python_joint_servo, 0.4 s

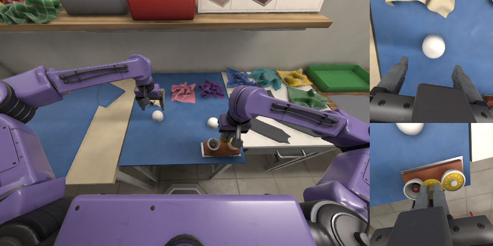R joints 84 59 104 137 -43 -123 122, 345 -166 113, 1 -1 -100, -4 -100 1, 12. L joints 113 40 67 100 -45 -96 84, 507 154 104, 0 0 -100, 0 -100 0, 85. Torso joints 624. Base. Head 0 57. Camera 120 0 566, 54 0 -84, 0 -100 0
right.servo_j([1.470, 1.036, 1.824, 2.386, -0.750, -2.142, 2.131])
right.gripper.move(0.012)
left.servo_j([1.974, 0.694, 1.176, 1.746, -0.779, -1.670, 1.473])
left.gripper.move(0.085)
torso.move(0.624)
base.move(0.000, 0.000, 0.000)
head.move(0.000, 1.001)

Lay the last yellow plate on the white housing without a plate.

right.servo_j([1.458, 0.891, 1.785, 2.380, -0.812, -2.108, 2.224])
right.gripper.move(0.010)
left.servo_j([1.977, 0.693, 1.177, 1.745, -0.775, -1.673, 1.474])
torso.move(0.622)
head.move(0.002, 1.002)
